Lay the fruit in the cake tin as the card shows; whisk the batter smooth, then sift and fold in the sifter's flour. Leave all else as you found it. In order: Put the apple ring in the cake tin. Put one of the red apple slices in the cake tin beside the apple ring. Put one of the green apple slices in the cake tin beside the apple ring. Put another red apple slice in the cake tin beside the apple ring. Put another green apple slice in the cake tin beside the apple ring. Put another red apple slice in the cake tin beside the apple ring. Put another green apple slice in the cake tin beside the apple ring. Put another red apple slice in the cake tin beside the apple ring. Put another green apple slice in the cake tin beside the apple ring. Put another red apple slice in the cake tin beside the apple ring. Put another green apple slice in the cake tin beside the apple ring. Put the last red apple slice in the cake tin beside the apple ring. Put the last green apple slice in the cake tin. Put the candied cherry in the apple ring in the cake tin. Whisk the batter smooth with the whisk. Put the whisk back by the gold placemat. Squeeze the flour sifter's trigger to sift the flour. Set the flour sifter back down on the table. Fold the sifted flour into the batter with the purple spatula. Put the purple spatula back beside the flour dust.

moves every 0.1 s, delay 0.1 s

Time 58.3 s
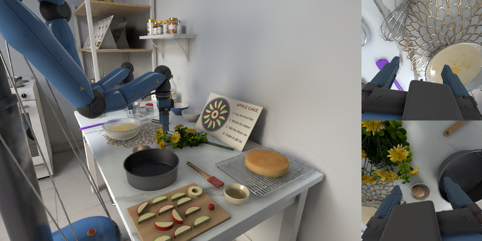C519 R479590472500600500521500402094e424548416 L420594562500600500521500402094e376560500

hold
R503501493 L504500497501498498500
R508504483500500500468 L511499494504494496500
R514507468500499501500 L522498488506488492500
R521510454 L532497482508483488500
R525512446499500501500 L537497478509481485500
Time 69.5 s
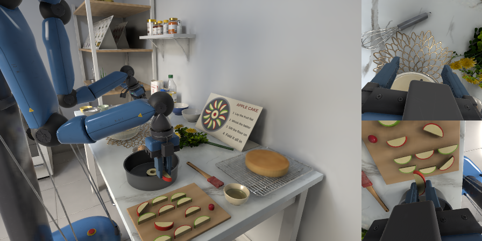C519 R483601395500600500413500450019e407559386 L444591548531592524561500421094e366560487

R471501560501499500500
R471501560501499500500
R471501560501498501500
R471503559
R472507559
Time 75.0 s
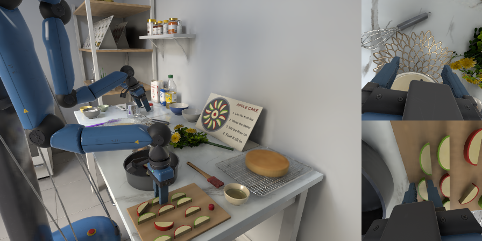C519 R482625390500600500552500415026e403560385 L444591548531592524561500421094e366560487

hold
R500499500500500500497
hold
R500500500500500500497
hold
R500497500
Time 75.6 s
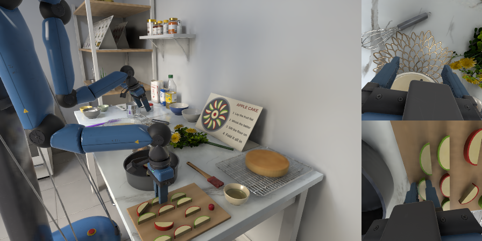C519 R482624390500600500552500415019e403560385 L444591548531592524561500421094e366560487

R500486500500500500497
R500473501
R498458507500495500500
R496450516500488500500
R492461533500480500500
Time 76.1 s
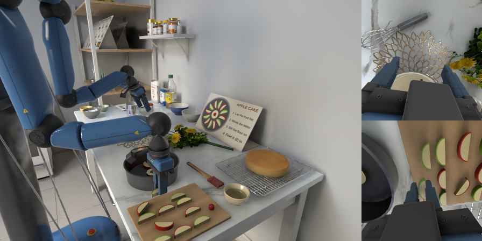C519 R482613392500600500555500416019e402560385 L445591548531592524561500421094e366560487

R488476550500474500500
R486489559500469500500
R486497561500466500500
R485501561500466501500
R484502562500467501500
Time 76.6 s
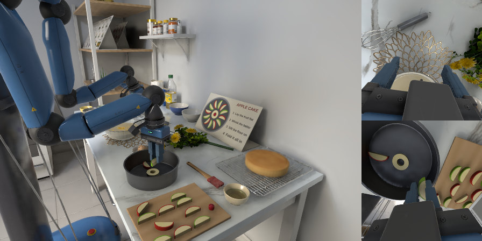C519 R476601417501600500588499452019e403560389 L444591548531592524561500421094e366560487

R485505561501470500500
R486510557501474500500
R490518540501482500500
R495523521500490500500
R498516508
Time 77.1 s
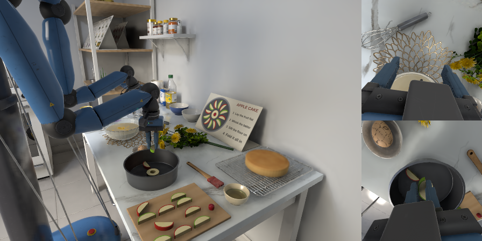C519 R469605447501600499600499500019e407558397 L444591548531592524561500421094e366560487

hold
hold
hold
R500511500
R500523500501500501500
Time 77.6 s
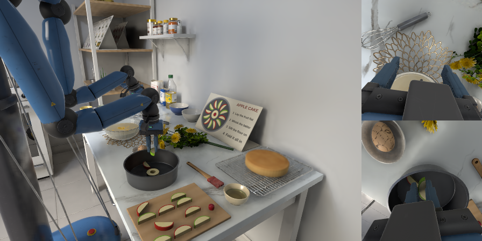C519 R468609448501600499600499504019e407558397 L444591548531592524561500421094e366560487

R500531500
R500532500
R500524500
R500513500500500499504
R500505500
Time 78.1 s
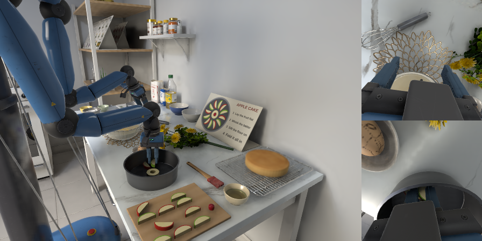C519 R468624449499600500600501504019e408558398 L445591548531592524561500421094e366560487

hold
hold
R500498500
R500488500
R500475499
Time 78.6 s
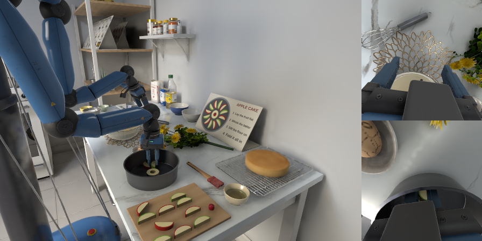C519 R468625449500600500600500504023e407558397 L444591548531592524561500421094e366560487

R500461493500501500500
R500453485500504500509
R500458470500507501500
R500470456500509501500
R500484446499510500500
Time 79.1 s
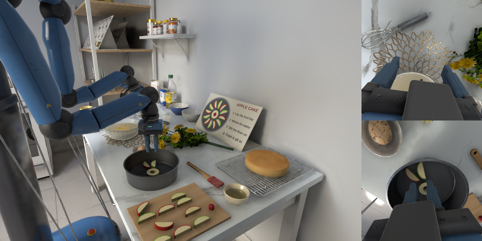C519 R469605442500600501600500498023e405559394 L444591548531592523561500421094e366560487

R500494442499512500500
R500499441500513500500
R500501441499513500500
R500501440499512500500
R500502441499512500500
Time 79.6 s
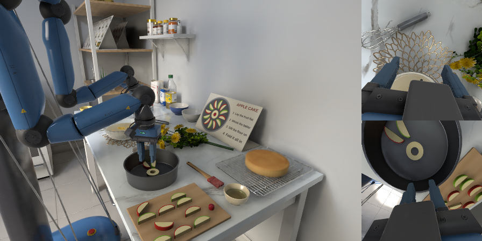C519 R469601411500600501597500476032e395560385 L444591548531592524561500421094e366560487

R500509443499511500500
R499515447499509500500
R500521464499506500500
R500523482
R500515494499501500500
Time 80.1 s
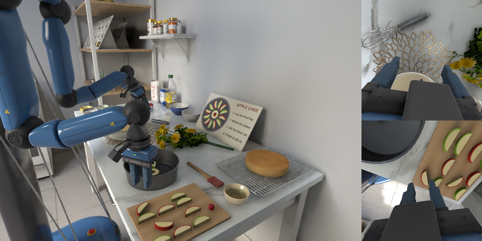C519 R468607384500600501591500460032e389560384 L444591548531592524561500421094e366560487

R499505498
hold
R500500500
R501502500
R501515500
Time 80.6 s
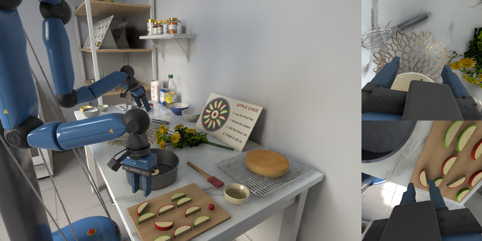C519 R468611382500600500591500459032e389560384 L444591548531592524561500421094e366560487

R500529499
R499531499
R500525500500500500497
R500514500
R500504500
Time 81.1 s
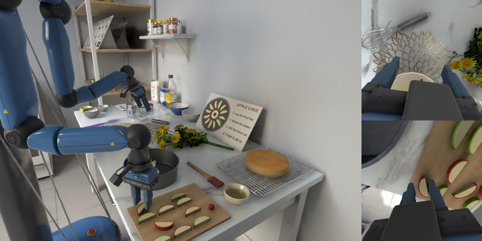C519 R468623382500600500591500459032e389560384 L444591548531592524561500421094e366560487

hold
R500499500500500500497
hold
R500500500500500500497
hold
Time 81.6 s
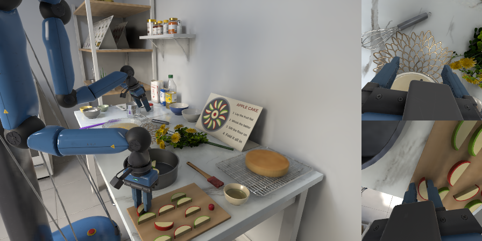C519 R468624382500600500591500459026e389560384 L444591548531592524561500421094e366560487

R500500500500500500497
hold
R500500500500500500497
hold
R500497500
R500485501500500500497
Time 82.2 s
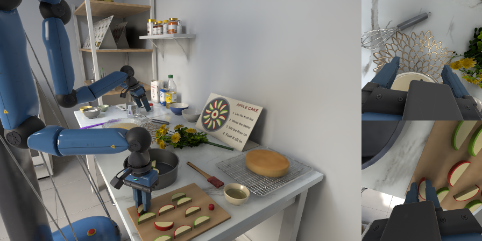C519 R468624382500600500591500459019e389560384 L444591548531592524561500421094e366560487

R500471503
R501457512500501500500
R503451524
R506461541
R508478555500501501500
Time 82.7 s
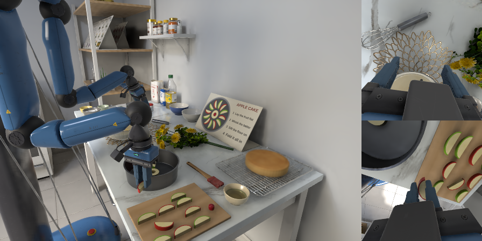C519 R469605389501600500591499458019e390560384 L444591548531592524561500421094e366560487

R510490562500502501500
R510497565501502500500
R509500566501502500500
R509501566
R509505565501502500500
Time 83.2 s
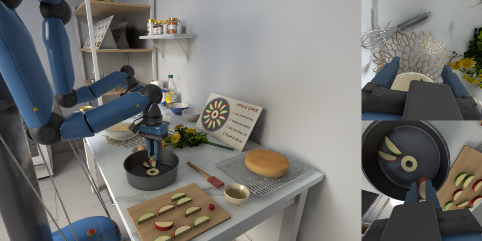C519 R475601423500600499589500455019e402560389 L445591548531592524561500421094e366560487

R508510561
R506517544
R504522525
R502516510
R500505503
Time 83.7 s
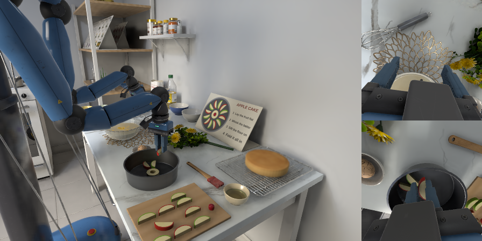C519 R478609447500600499589500454019e413557400 L445591548531592524561500421094e366560487

hold
hold
R500512500
R499524499
R499531499
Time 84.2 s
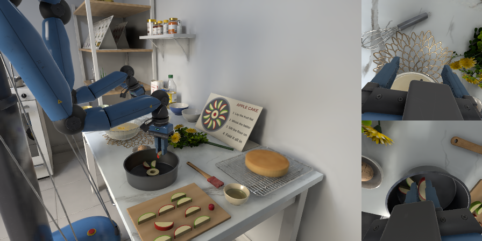C519 R478613447500600500589500454019e413556400 L444591548531592524561500421094e366560487

R500532499
R500525500
R500514500500501500504
R500505500
hold
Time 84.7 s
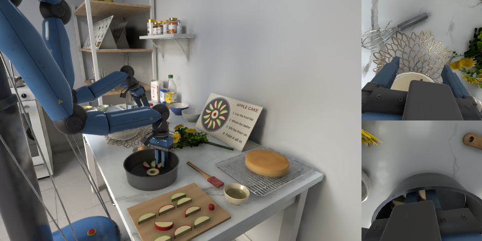C519 R478626447500600500588500453019e414556400 L444591548531592524561500421094e366560487

hold
R500498500
R500486500
R499472498
R499457491500502500500
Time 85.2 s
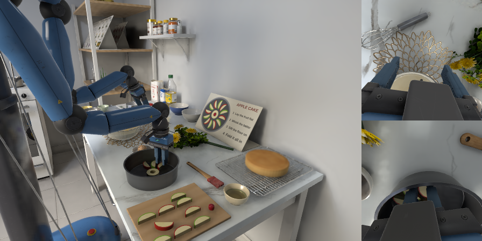C519 R478621447500600500588500453023e413556400 L445591548531592524561500421094e366560487

R499450480500505500509
R498459463500508500500
R498474448500510501500
R497488439500512501500
R497497436499514500500
